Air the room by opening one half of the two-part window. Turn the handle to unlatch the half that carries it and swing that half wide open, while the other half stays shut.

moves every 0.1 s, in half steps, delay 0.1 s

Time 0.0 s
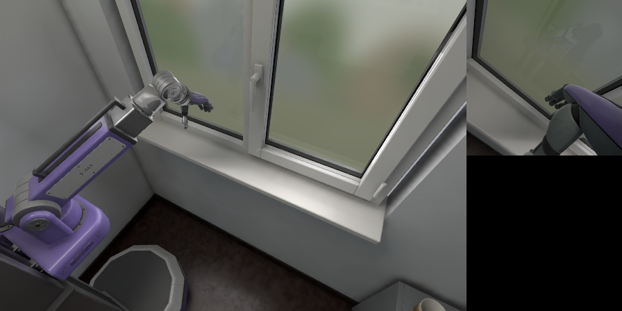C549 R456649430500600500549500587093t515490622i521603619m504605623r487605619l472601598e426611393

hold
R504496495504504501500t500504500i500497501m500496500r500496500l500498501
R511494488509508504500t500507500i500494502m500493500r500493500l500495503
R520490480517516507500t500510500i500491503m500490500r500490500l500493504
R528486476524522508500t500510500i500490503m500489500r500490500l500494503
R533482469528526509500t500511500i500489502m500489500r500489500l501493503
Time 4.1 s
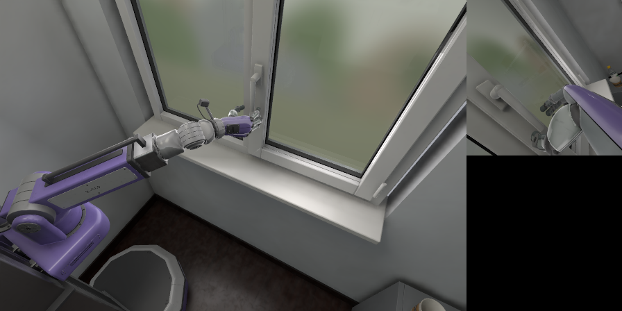C549 R507630414536517592593502463040t515520622i521575623m504575623r488576620l473577607e439631371

R513506539t500505500i500494500m500496500r500494500l500495500
R509504529i500494500r500494500
R504500515t500504500i500494500m500496500r500494500l500495500
Rt500504500i500494500m500496500r500494500l500493500
R498498499t500504500i500494499m500496500r500494500l500493500
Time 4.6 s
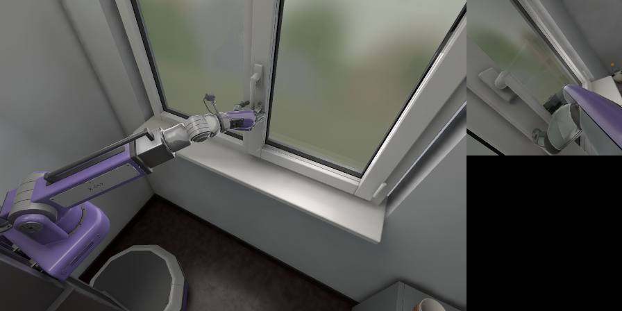C549 R510631422536517592593502463028t515526622i521566623m504570623r488568620l473569607e443632378

Rt500504500i500494499m500496500r500494500l500494500
Rt500504500i500495499m500496500r500494500l500496500
Rt500504500i500498500m500496500r500494500
Rt500505500m500496500r500494500l500497500
R498496499t500505500i500499500m500496500r500494500
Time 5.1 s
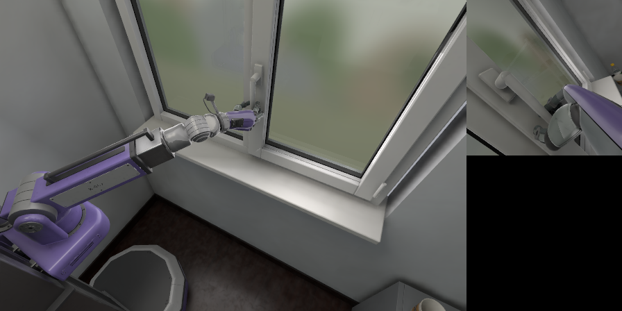C549 R510631422536517592593502463016t515532622i521561622m504564623r488558620l472562607e443632378

Rt500505500i500503500m500496500r500494500
R498498499t500505500m500496500r500495499l500498500
Rt500505500m500496500l500498500
Rt500505500i500503500m500496500r500499499l500498500
R498498499t500505500i500503501m500496500l500498500
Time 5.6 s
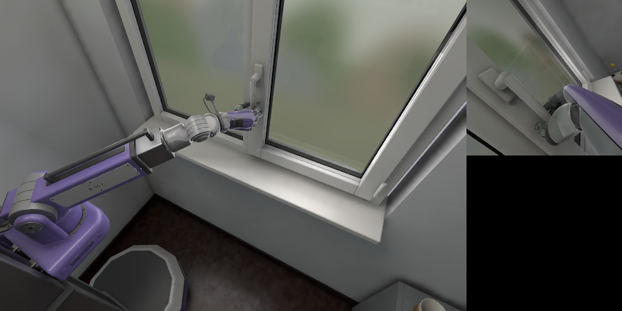C549 R510631422536517592593502463007t515539622i521564622m504558623r487553619l472559607e443632378

Rt500505500m500496500l500498500
Ri500502500m500496500l500498500
Rt500502499i500497500m500499500r500501500
R502498497498498496500t501512494i499490498m500497498r501500500
R508498493496498489500t503522488i499485496m500494497r501498499
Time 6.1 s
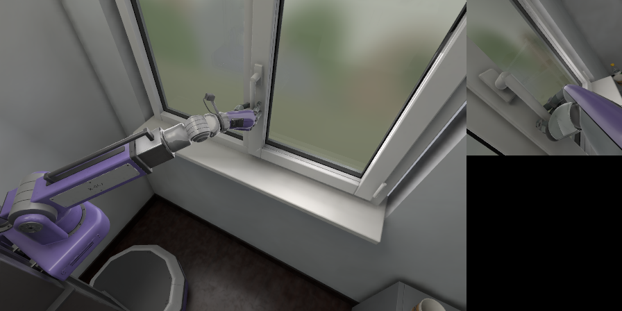C549 R510631422536517592593502463002t515543622i521565623m504555623r487554619l472557607e443632378

R516496489490500480500t504526485i499484495m500493496r500497499
R526496482486502472500t504528483i500488496m501493496r500497499
R535494476482500467500t505532480i500489496m501494497r500498499
R543492472481500466500t506536476i500488495m501495497
R548488468481500466500
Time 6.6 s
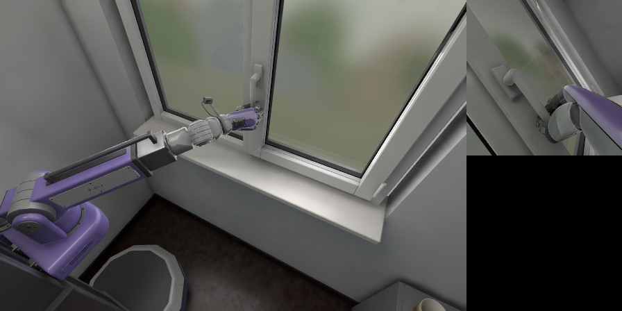C549 R514630420540521589591475466000t516543621i521553620m505548619r488550618l472557607e447636377

R547484467482500467500
R543480469482500467500r500499500
R539476471482500464500
R535474473482500464500
R535472473481500466500r500502500
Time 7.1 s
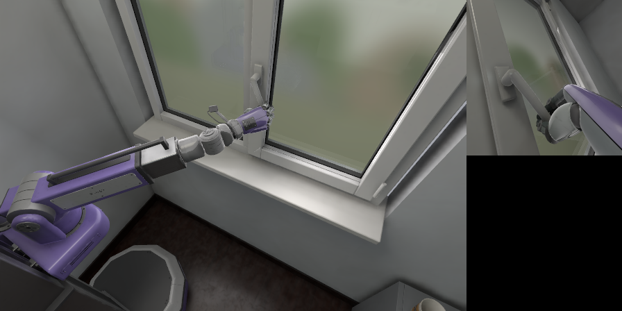C549 R522628416547522586578444472000t516543621i522552620m505548619r488549618l472557607e455640373

R532468474482500467500r500502501
R531466475482498467500r500501500
R528464476481498466500r500498499
R527460477481500466500r500499499
R523458479482500467500r500499500
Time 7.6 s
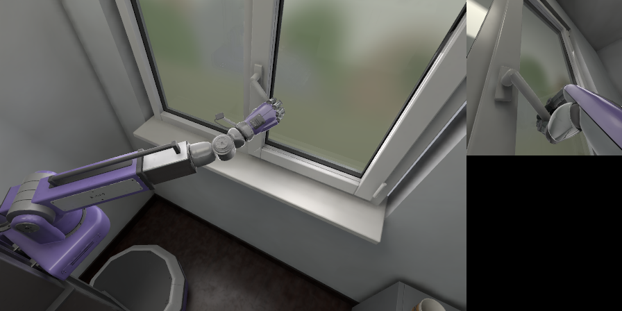C549 R528622413554521582557419484000t516543621i522552620m505548619r488550617l472557607e463640369

R520456480482498467500
R516454482481498466500
R513454485481498466500r500501500
R509452487481498466500
R507450488479498467500
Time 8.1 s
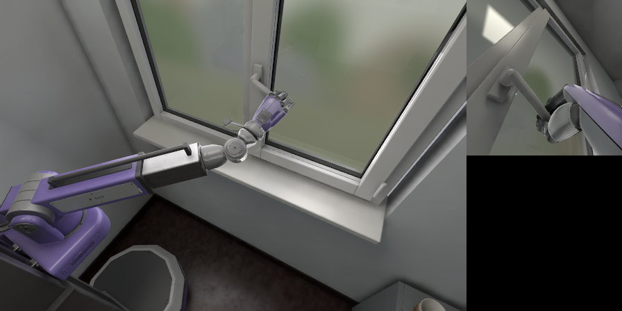C549 R532614410560517578530405498000t516543621i522552620m505548619r488550618l472557607e472637365

R504448491479498467500r500499500
R499440492481498466500
R496438492481500466500
R494442495481500466500r500501500
R487454491485496477500r500502501
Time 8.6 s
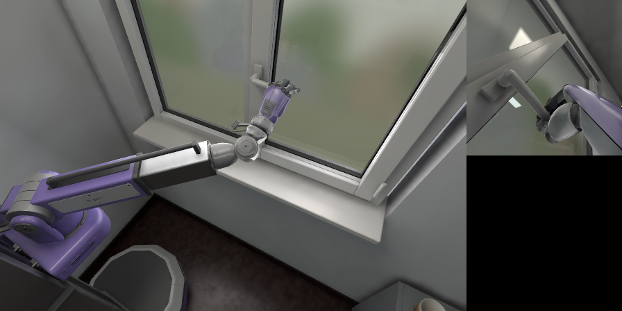C549 R534605409565512575501401515000t516543621i522552620m505548619r488550618l472557607e479631362

R483468480491494488500
R477474463498490499500r500499500
R472478447501488506500r500500499
R468482429503484510500r500501500
R467486416503482512500r500501500
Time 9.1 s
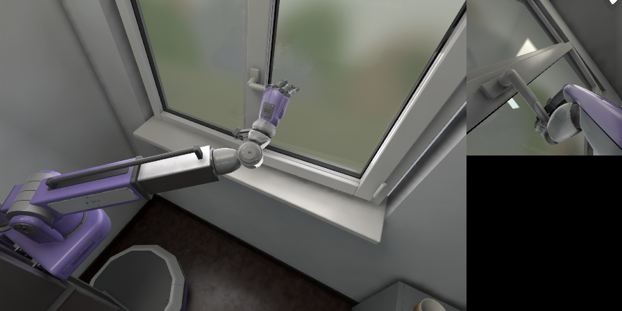C549 R531604403560511579496401516000t518540621i522550619m505546618r488550618l472557607e479630355

R470488409502480511500r500499499
R474488407500480507500r500498499
R480488406498478506500
R484488407496480505500
R490488413496482502500
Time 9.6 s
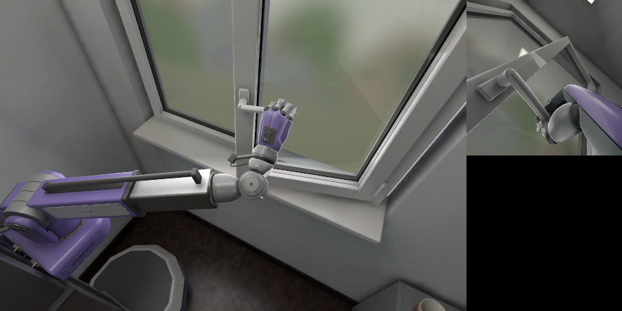C549 R525604380544512589500401514000t516541621i522550619m505547619r488550617l472557607e481631335

R492488420497484500500
R494488434497486500500
R498488446496488502500t505536478
R497496460500490500500t502519492i499496499m500499500
R498496469500494500500t500499500i500501500m500500499
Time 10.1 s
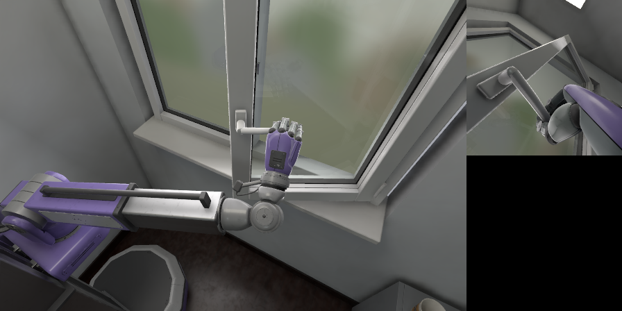C549 R525605363532513594498401514000t516541621i522550619m505547619r488550617l472557607e487630317

R497494480497496500500m500501500r500501500l500501500
Rt500499500r500501500
Ri500501500m500502500r500502500l500502500
Rt501502499i500502500m500502500r500502500l500502500
Rt501497499i501507501m500507501r500507500l500506500
Rt501490499i501516503m500514503r500514501l499511501
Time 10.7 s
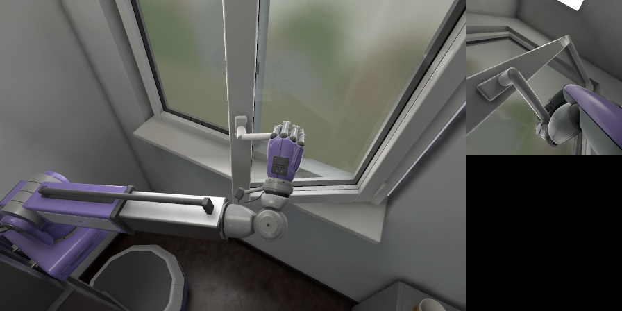C549 R525604360530513595497401514000t515537622i522552619m505550619r488552617l472559607e490630313

Rt500484500i500521504m500515503l499512501
Rt499485501i499521503m499516503r500514502l499513500
Rt499492501i499513501m499513502r500512501l501509499
Rm499509501
Ri500501499
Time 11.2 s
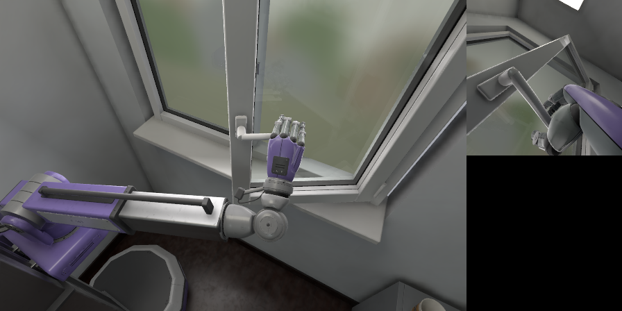C549 R525604360530513594497401515040t515520622i521578623m504572623r488573619l472576608e490630313

Ri500499500
R493498492i500498500
R485496477i500498500
R460492460491504498500i500497500
R428488452481510499500
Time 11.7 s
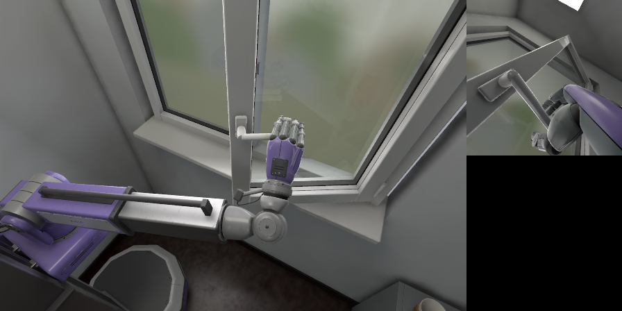C549 R523604358530513594497401515041t515520622i521577623m504575623r488575619l472577607e489630311

R403488456472516497500
R393490470467516498500
R395492487464516498500
R401492496464518498500
R406494506464518498500
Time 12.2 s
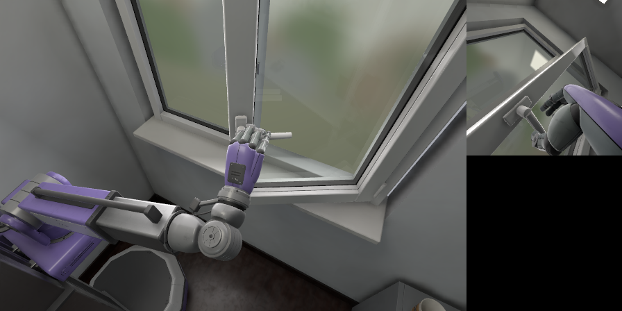C549 R499603348543536583500409541040t515520622i521575623m504575623r488575619l472577607e456616302

R412494512464516498500
R421494523462516497500
R429494532462516497500
R437494548463516500500
R446496560463516500500
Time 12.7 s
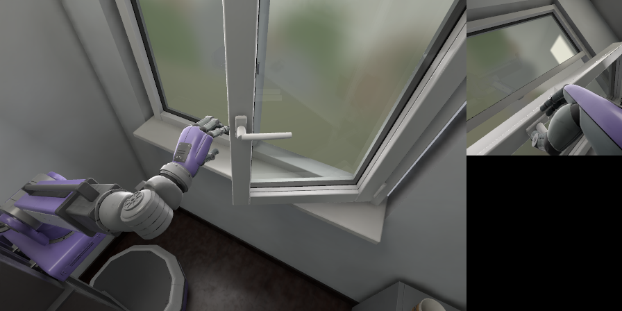C549 R479603352556559559506426567040t515520622i521575623m504575623r488575619l472577607e430604312

R455496574463514500500
R464496585463514500500
R475496591464514498500
R484498595462514497500
R498498593461514499500
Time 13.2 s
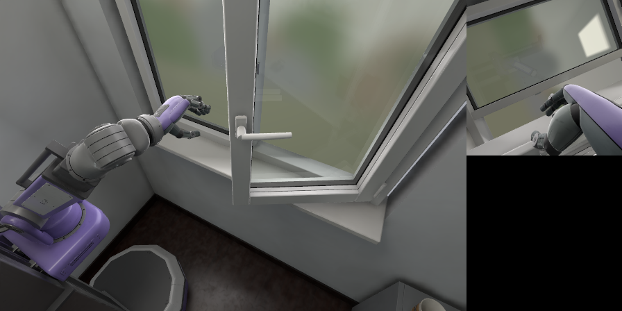C549 R470603371562573529517452586040t515520622i521575623m504575623r488575619l472577607e418593337

R514500589463516500500
R530498574464516501500
R543498559464516501500
R557498537463518500500
R567500517463518500500
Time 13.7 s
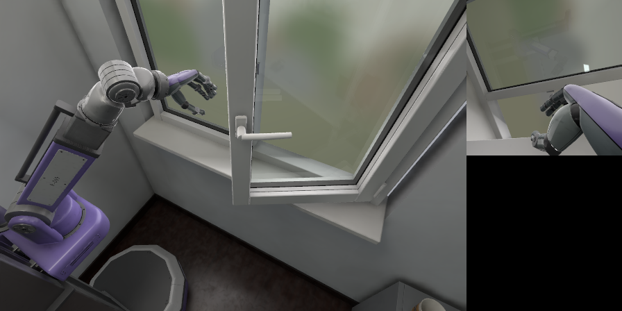C549 R475603387563577498528479594040t515520622i521575623m504575623r488575619l472577607e420585358

R569502494464518501500
R563502475469516502500
R547502463476514499500
R526502457483510500500
R508502452490506500500
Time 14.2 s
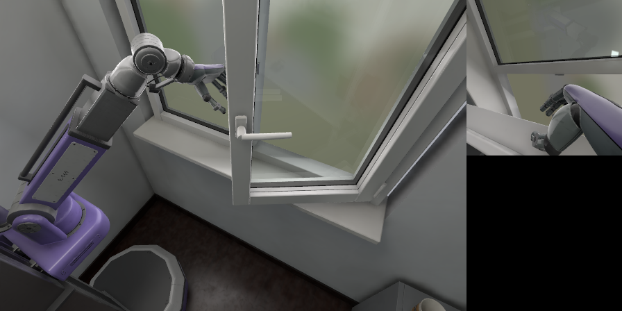C549 R490603384560573467542506590040t515520622i521575623m504575623r488575619l472577607e432578370

R498500442496504499500
R495500422498504499500
R497500406501506498500r499497500
R500500398501506498500
R503500395498506499500r499497500
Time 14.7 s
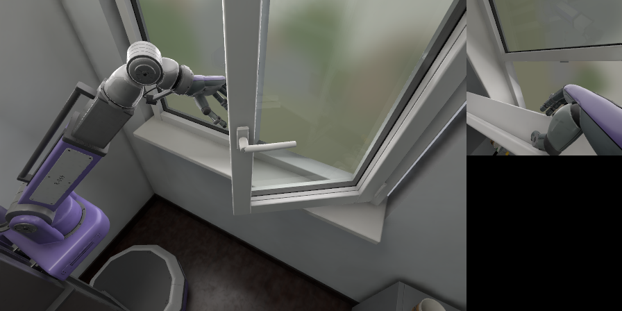C549 R490603368560570462546509588040t515520622i521575623m504575623r488577619l472578607e432579359

R507498396498506499500r499497500
R512498397
R515498399500506500500
R520500398498506499500r500498500
R524500401498506499500
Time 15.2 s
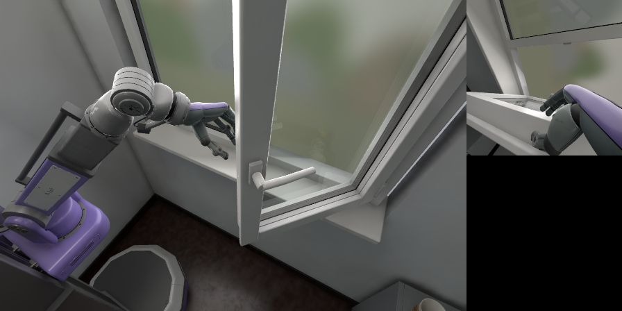C549 R492603342559570459549509587040t515520622i521575623m504575623r487576619l472577607e433579339

R528500401500506497500
R533498405498506499500
R537498406497506498500
R542498406r500498500
R545500409497506498500
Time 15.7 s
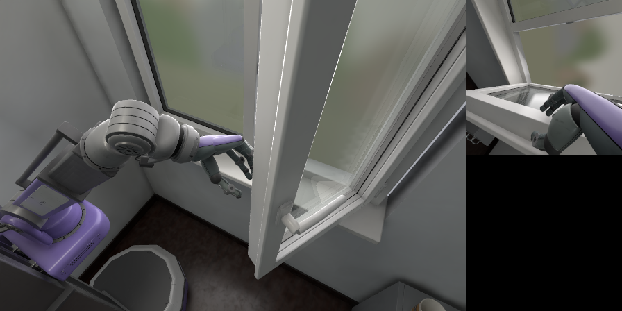C549 R500602317558569456553509584040t515520622i521575623m504575623r487575620l472577607e440578319

R545498416r500499500
R543500428497504498500
R538498441500504497500r500501500
R532498454500504497500
R526498465
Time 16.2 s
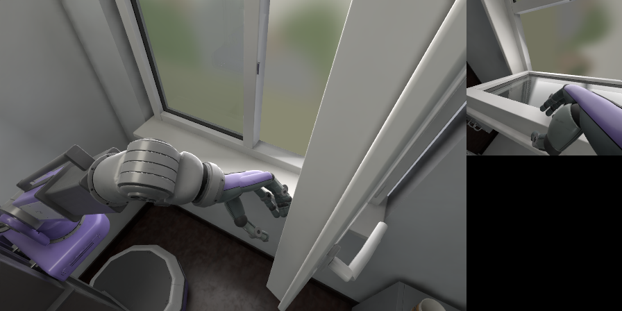C549 R511603297558567453556509582040t515520622i521575623m504575623r487574620l472577607e450578303

R519498474497502498500r500501500
R512498487
hold
hold
hold
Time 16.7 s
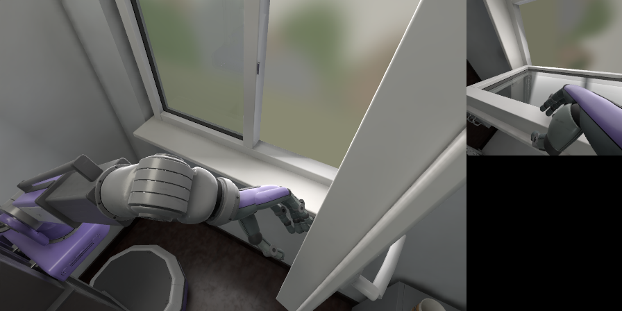C549 R516602290558566452557509581040t515520622i521575623m504575623r487575620l472577607e454578299

hold
hold
R496500505
hold
R499498504
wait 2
